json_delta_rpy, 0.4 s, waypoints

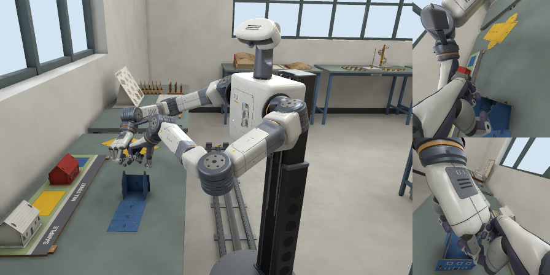R 564 -114 123, -3 30 -95, 69 69 19, 5, tips 17 32 107, 18 61 108, 6 43 74, -10 40 66, -21 39 60. L 510 -88 128, 17 5 -98, -39 92 -2, 16, tips 17 -24 107, 17 -65 108, 6 -44 74, -10 -40 66, -21 -39 60. Base. Camera 721 1020 673, -37 -86 -36, -92 39 2

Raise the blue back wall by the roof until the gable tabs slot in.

{"right": {"position": {"x": -14.6, "y": -8.2, "z": -6.1}, "rotation": {"roll": 9.7, "pitch": 5.7, "yaw": -13.3}, "thumb": {"thumb_x": 0.0, "thumb_y": 0.2, "thumb_z": -0.1}, "index": {"index_x": -0.2, "index_y": -1.0, "index_z": -0.7}, "middle": {"middle_x": 0.0, "middle_y": 0.0, "middle_z": 0.1}, "ring": {"ring_x": 0.0, "ring_y": 0.1, "ring_z": 0.7}, "little": {"little_x": 1.1, "little_y": 0.0, "little_z": -0.2}}, "left": {"position": {"x": -0.5, "y": 5.5, "z": 2.8}, "rotation": {"roll": -4.4, "pitch": 4.9, "yaw": 11.3}, "grip": 0.09, "thumb": {"thumb_x": -0.1, "thumb_y": -1.0, "thumb_z": -0.8}, "index": {"index_x": 0.6, "index_y": 5.1, "index_z": -1.0}, "middle": {"middle_x": 0.0, "middle_y": -0.1, "middle_z": -0.6}, "ring": {"ring_x": 0.0, "ring_y": 0.0, "ring_z": -0.1}, "little": {"little_x": -0.6, "little_y": 0.3, "little_z": -0.7}}, "base": {"forward": 0.1, "left": 0.1, "turn_left": 0.0}}
